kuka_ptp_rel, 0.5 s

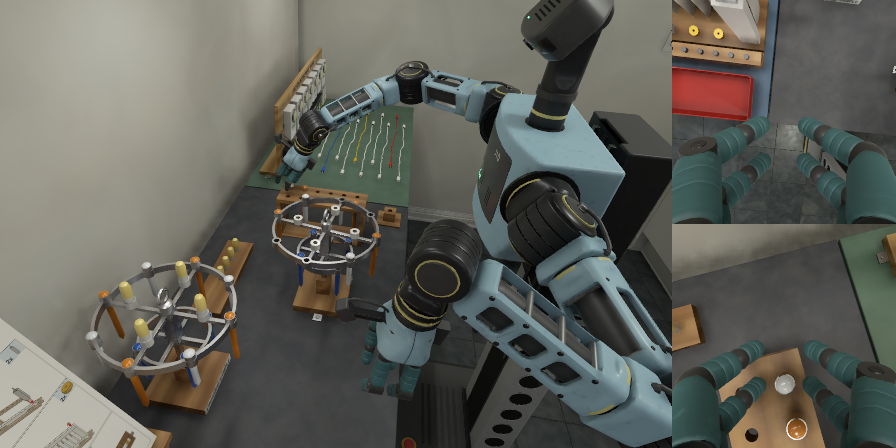R joints 90 44 -110 79 -109 56 -30, 631 -291 170, 40 -11 -91, -26 -97 0, 33, tips 19 -24 131, 19 25 131, -19 25 131, -19 -25 131. L joints 120 116 -93 133 -87 105 -68, 300 440 351, 20 1 -98, 10 -100 1, 23, tips 18 19 131, 19 -19 131, -19 -19 131, -19 20 131. Torso joints 751. Base. Camera 328 766 854, 10 -78 -61, -99 -17 4

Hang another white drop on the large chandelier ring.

R: PTP_REL {A1 -0.13, A2 -0.01, A3 0.03, A4 -0.13, A5 -0.02, A6 -0.10, A7 -0.07}
R: GRIP(17.0)
R: SET_thumb({thumb_x 0.0, thumb_y 5.9, thumb_z -1.2})
R: SET_index({index_x 0.0, index_y -9.6, index_z -0.1})
R: SET_middle({middle_x 0.0, middle_y -6.7, middle_z -0.2})
R: SET_ring({ring_x 0.0, ring_y 8.9, ring_z 0.0})
L: PTP_REL {A1 -0.01, A2 -0.05, A3 -0.01, A4 -0.02, A5 0.00, A6 -0.01, A7 0.03}
L: GRIP(23.1)
